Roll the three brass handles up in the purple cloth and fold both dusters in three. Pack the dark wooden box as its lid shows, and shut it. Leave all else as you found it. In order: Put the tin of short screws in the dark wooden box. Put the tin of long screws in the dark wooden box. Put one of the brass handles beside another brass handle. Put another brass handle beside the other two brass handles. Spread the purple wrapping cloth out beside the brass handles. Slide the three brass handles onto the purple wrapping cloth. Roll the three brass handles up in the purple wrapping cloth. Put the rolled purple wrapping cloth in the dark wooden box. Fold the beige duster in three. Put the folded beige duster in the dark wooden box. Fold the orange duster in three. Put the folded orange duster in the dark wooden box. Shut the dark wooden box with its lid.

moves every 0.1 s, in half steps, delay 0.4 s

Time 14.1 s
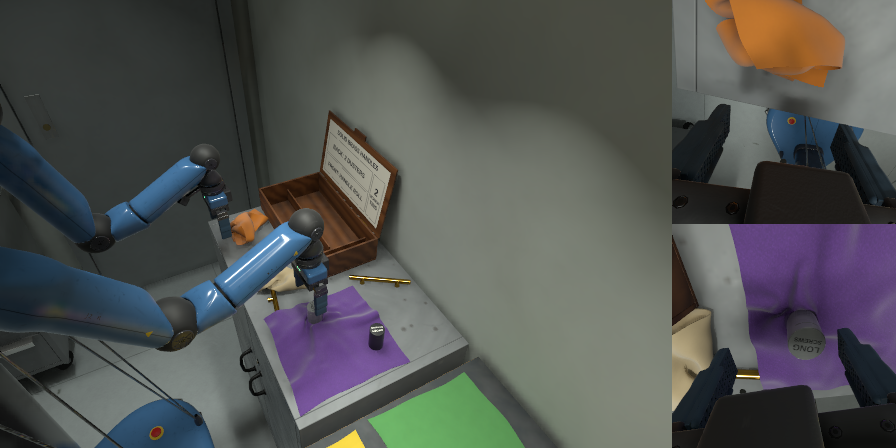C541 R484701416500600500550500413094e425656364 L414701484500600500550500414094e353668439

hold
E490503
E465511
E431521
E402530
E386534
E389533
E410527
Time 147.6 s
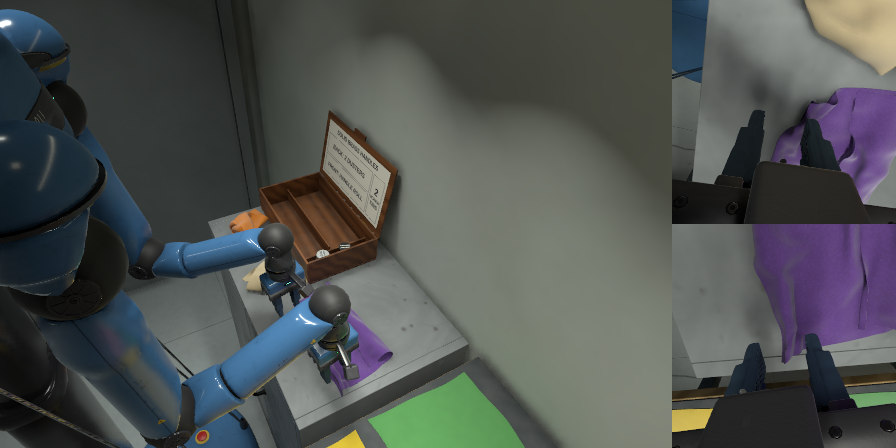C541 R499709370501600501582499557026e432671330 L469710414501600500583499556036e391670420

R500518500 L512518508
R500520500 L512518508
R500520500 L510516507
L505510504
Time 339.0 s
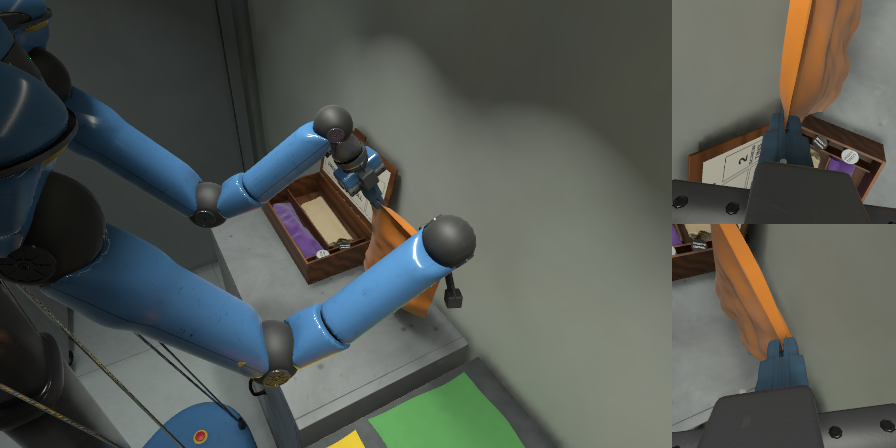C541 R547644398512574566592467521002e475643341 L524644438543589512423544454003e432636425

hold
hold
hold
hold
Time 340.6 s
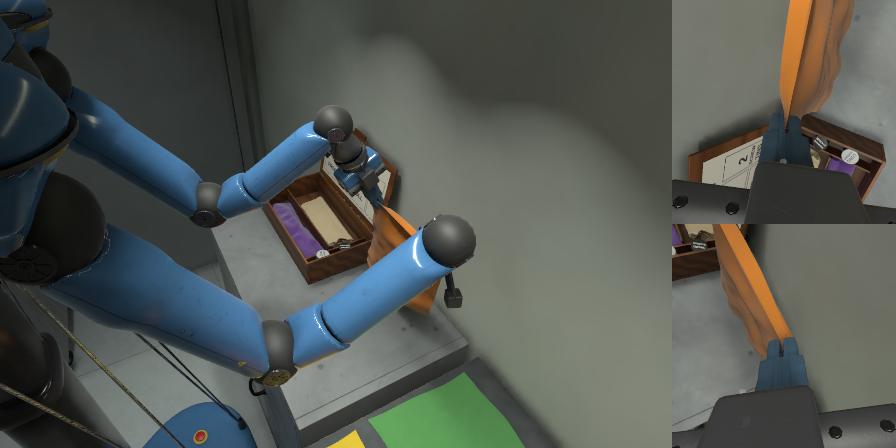C541 R547644398512574566592467521002e475643341 L524644438543589512423544454003e432636425

R503548497498500499500 L502552501
R501544496498498501500 L499548498499500502500
R494542492 L493546494
R489542488 L488546492501500502500
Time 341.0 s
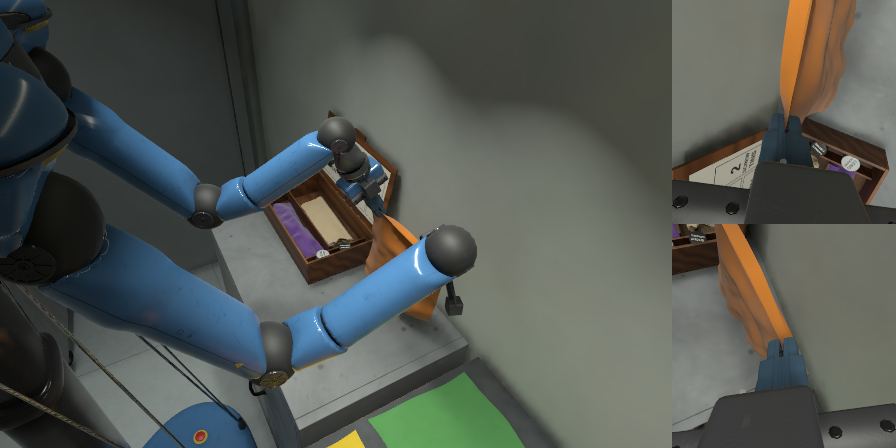C541 R548652398511575566592468522002e472644340 L525654438542590512422543454003e429637425

R483542487498502499500 L481544488
R478540483 L474542482502500501500
R475538480499500498500 L472540481
R473538480497500497500 L470538481502500501500
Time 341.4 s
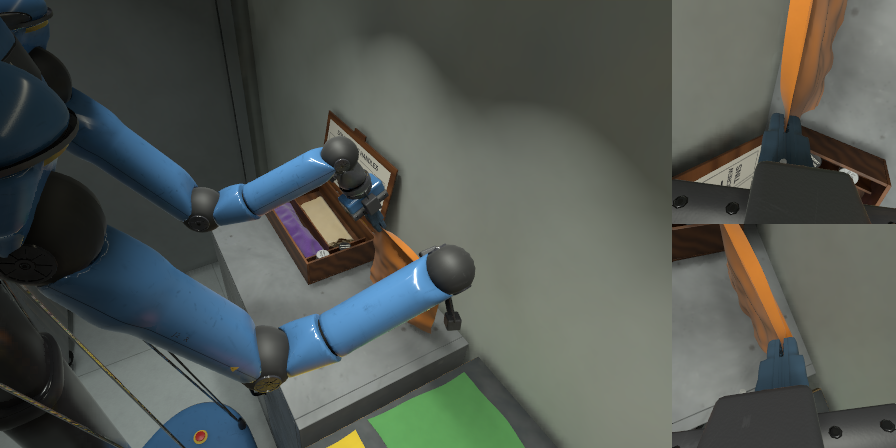C541 R548662397509575565592469523002e469646339 L525664437541591511421541454003e426640425

R474536482 L472536483501500502500
R473534484496500499500 L473536486501500502500
R473534484 L473534486
R473534484498500501500 L472534483501500502500
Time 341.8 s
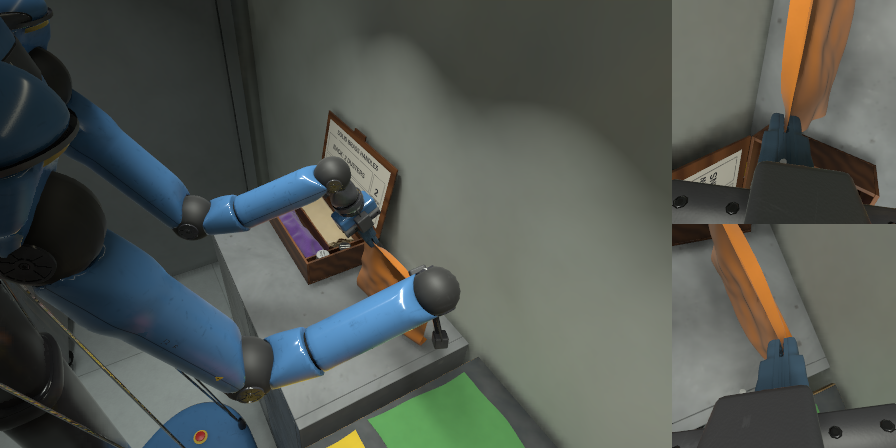C541 R543671394510576564592468523002e462650337 L520673434540591512421541454003e419645423

R474532482496500501500 L472532483
R472530481 L472532483501500502500
R472530481496500499500 L469532485
R472530481 L469530485501500502500
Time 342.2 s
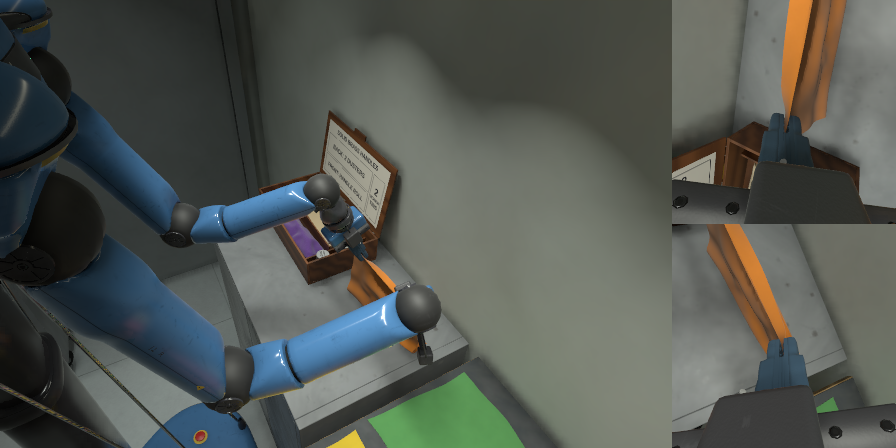C541 R537679390510577563592468524002e454653334 L514681430539591513421541455003e413648421

R472528483496500501500 L469530485501500504500
R472528483495500503500 L470530483499500504500
R472530481495500503500 L470530483499500504500
R472530481495500503500 L470528483498500506500
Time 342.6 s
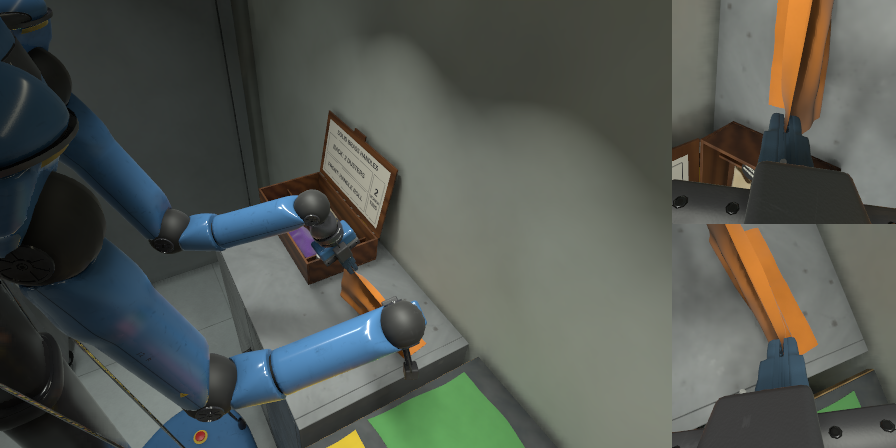C541 R531686387510579561592469525002e447655332 L508688427538592514420540455003e406651420

R470528481494500505500 L470526483498500506500
R470526481496502505500 L468526482498502506500
R468524480496502505500 L466526482
R467520478494500505500 L464522481498500506500
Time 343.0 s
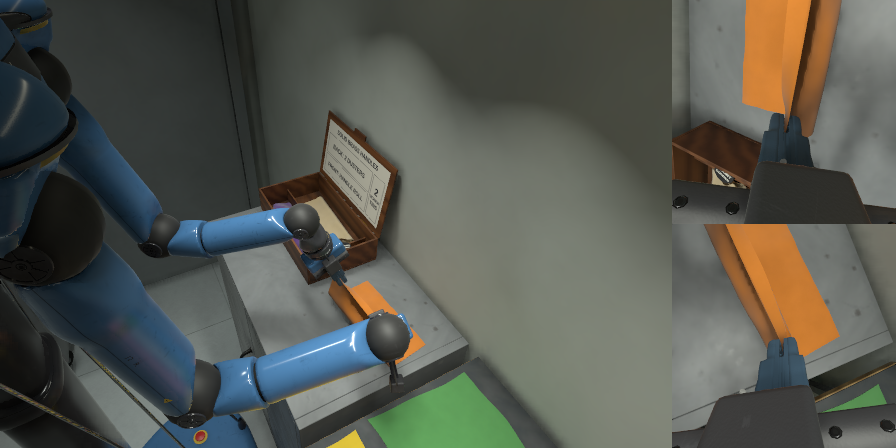C541 R524693383509581559592471526002e441657331 L501695423535593513419537455003e401653419

R465518477494502507500 L462520479498500508500
R461518476494506513500 L459518478497500510500
R460516474496506515500 L455516476497500512500
R460514474496506513500 L459514476497500512500
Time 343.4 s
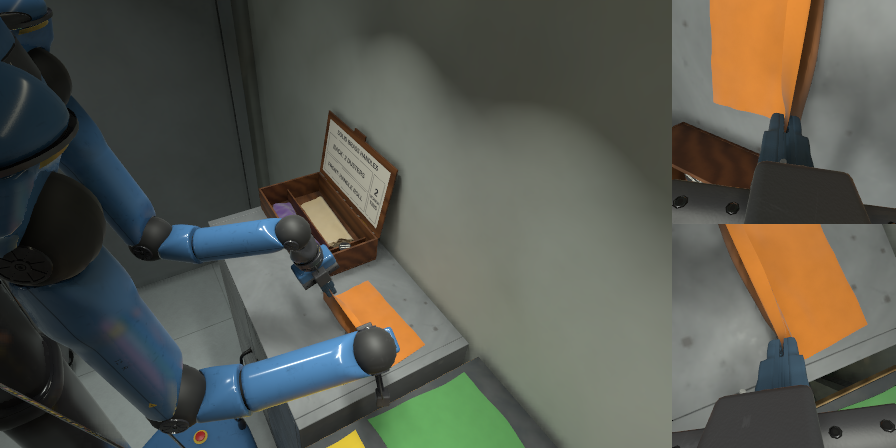C541 R517699379506582556593475527002e435657329 L494701419532594512417534455003e396655419

R475508484495504509500 L473508484
hold
L498500501
R502498501500500500500
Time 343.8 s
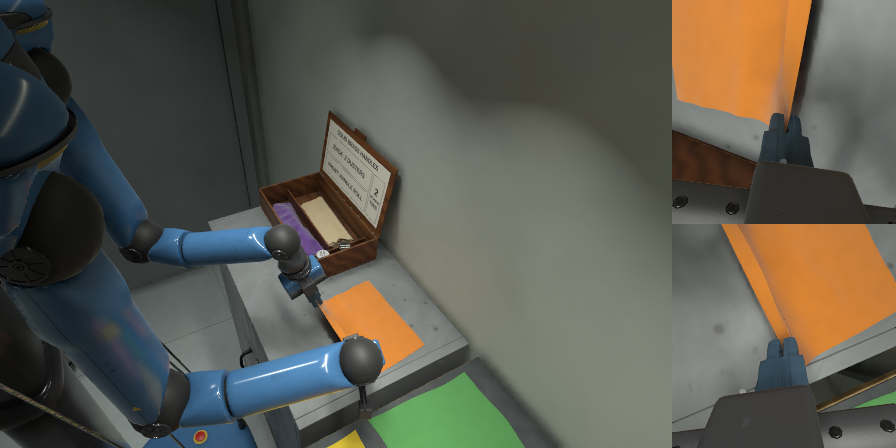C541 R507703373500584554596486523002e429658328 L484705413524597510415526455003e391656418

hold
hold
R486500490496502505500 L486500492499500504500
R474502482495506509500 L473502484496498507500
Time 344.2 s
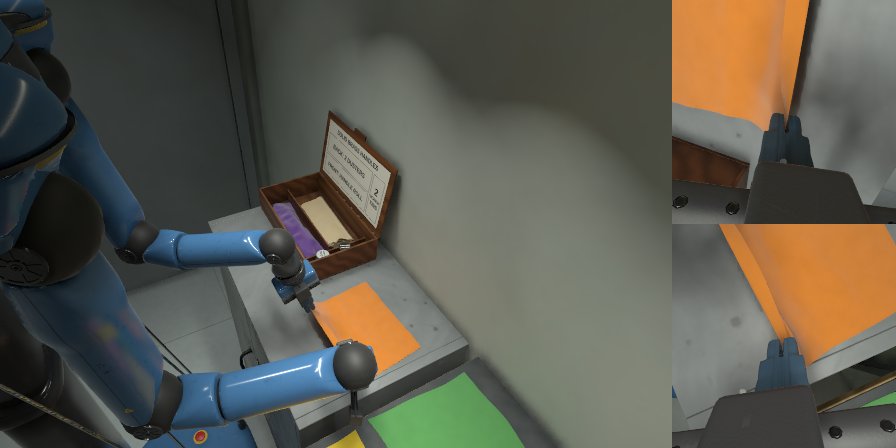C541 R506703372498585552597488523002e429658328 L483705412523597510415525455003e391656418

R470502481493508510500 L468502482496498507500
R468502482492508512500 L466502482496498507500
R468502482494508513500 L468502482495498509500
R472502481494506513500 L471502485495498509500
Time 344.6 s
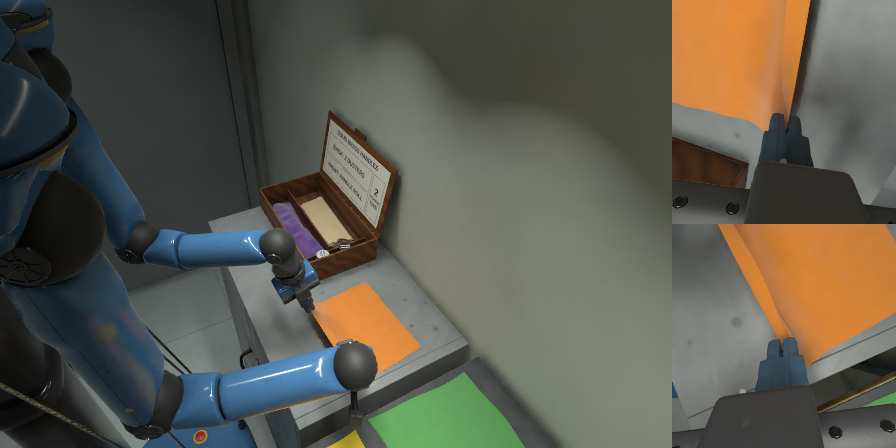C541 R504703371497586552597491522002e427658328 L481705411522597509414523454003e389656418

R484502489 L484500491
L495500496
hold
hold
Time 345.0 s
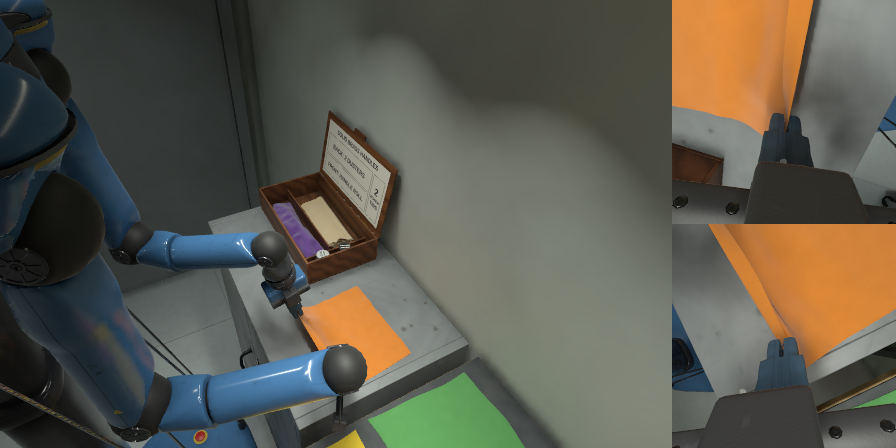C541 R497704367492587548599500516002e423658327 L474706407516599506414517452003e386657418

R510500503493510504500 L505500504496500505500
R519500508490520507500 L510500507495500511500
R522502511489522509500 L514500508494498513500
R524506511486522511500 L516502509494498513500
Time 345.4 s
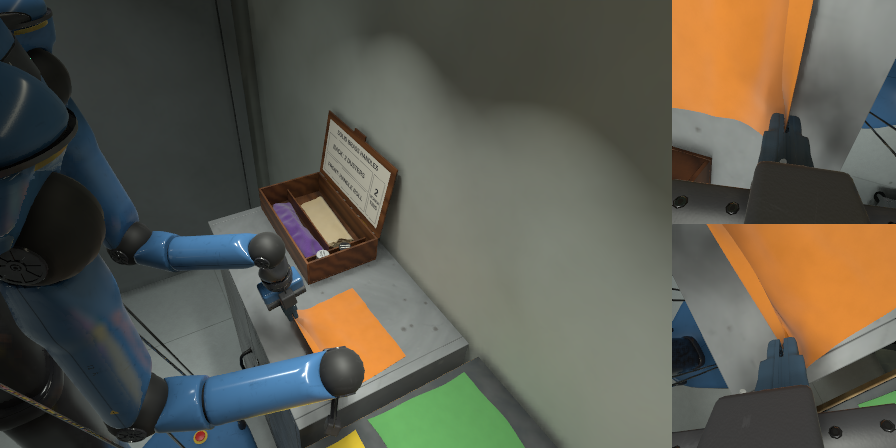C541 R496704366490587547599503516002e423658327 L473706407515599505414515452003e386657418

R526506510487522509500 L518502509494500513500
R526506510489522509500 L518500511494500513500
R526506512487522509500 L519502512494500513500
R528506512487522509500 L521504514494500513500
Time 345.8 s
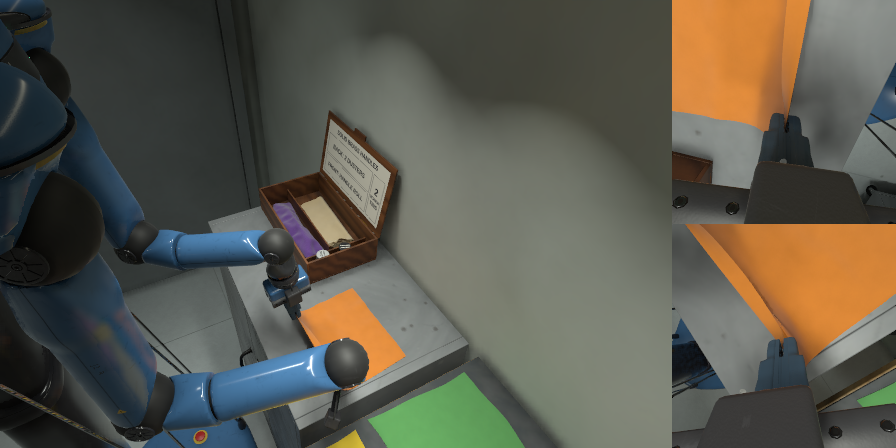C541 R500704368491590542600509502002e428658328 L475706408507600501413507451003e393655418

R530510513486522511500 L523506515494500513500
R532512513486522511500 L525510516494500513500
R532512513487522509500 L525512516494500513500
R530512513487522509500 L523512515494500513500
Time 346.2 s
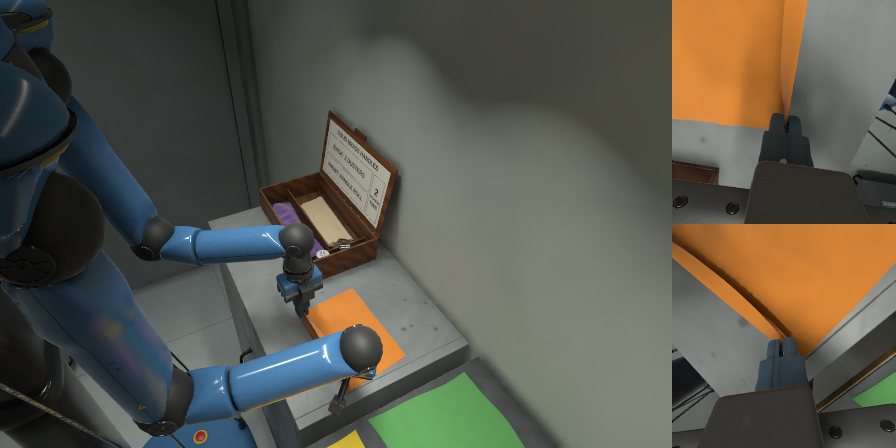C541 R506706371490593535597516484002e435657330 L480707410497600497413496450003e403652419

R526514512488522507500 L521512514495500511500
R524516511490520507500 L519514514495500509500
R522516509490518507500 L518514511495500509500
R522516509490516507500 L516516511495500509500
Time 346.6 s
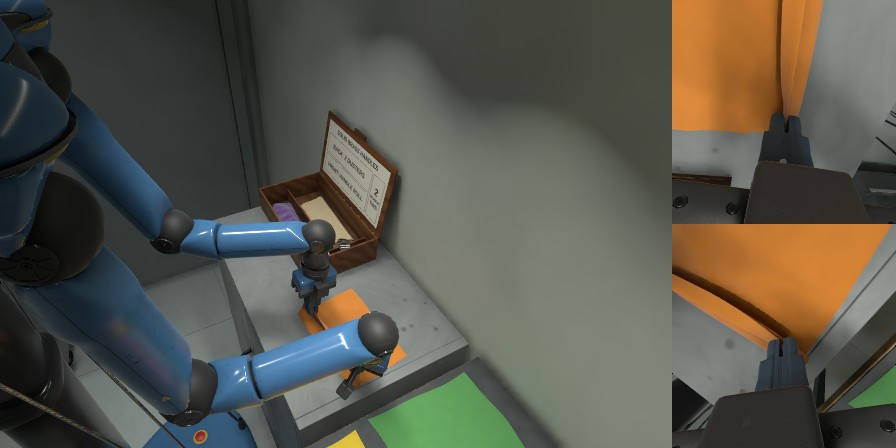C541 R512709374488595528592522466002e444656334 L485709413487599492414485451003e414647420

R522518509490516505500 L518518511497500510500
R521518508490516505500 L516516509497500510500
R512512503493510504500 L507510506
L499504502499500502500
